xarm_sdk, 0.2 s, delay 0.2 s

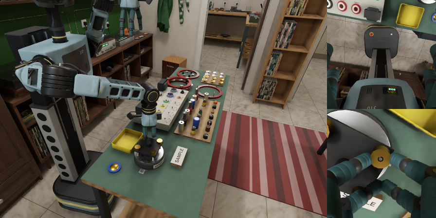R 531 -189 102, 0 0 -100, -31 95 0, 17, tips 19 -17 130, 19 16 130, -19 5 126, -19 -5 126. L 412 -1 510, 0 0 -100, 0 -100 0, 112, tips 19 66 131, 19 -66 131, -19 -66 131, -19 66 131. Base. Camera 702 -811 680, -14 82 -56, 98 19 3
right.set_servo_cartesian([531.2, -188.7, 101.9, 179.8, -0.2, -161.9])
right.set_gripper_position(130)
right.move_thumb(18.6, -17.4, 130.0)
right.move_index(18.6, 16.0, 130.3)
right.move_middle(-18.6, 5.5, 126.2)
right.move_ring(-18.6, -4.9, 126.3)
left.set_servo_cartesian([412.4, -0.6, 509.9, -179.8, 0.0, 0.0])
left.set_gripper_position(850)
left.move_thumb(18.6, 66.1, 131.0)
left.move_index(18.6, -66.1, 131.0)
left.move_middle(-18.6, -66.1, 131.0)
left.move_ring(-18.6, 66.1, 131.0)
base.move(0.0, 0.0, 0.0)

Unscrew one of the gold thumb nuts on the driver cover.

right.set_servo_cartesian([516.2, -176.1, 102.4, 179.9, -0.4, -100.3])
right.set_gripper_position(20)
right.move_thumb(18.6, 1.6, 123.0)
right.move_index(18.6, -12.0, 116.4)
right.move_middle(-18.6, -9.5, 118.2)
right.move_ring(-18.6, 10.1, 118.2)
left.set_servo_cartesian([411.7, -0.1, 510.1, -179.8, 0.0, 0.0])
base.move(-0.1, 0.0, 0.0)
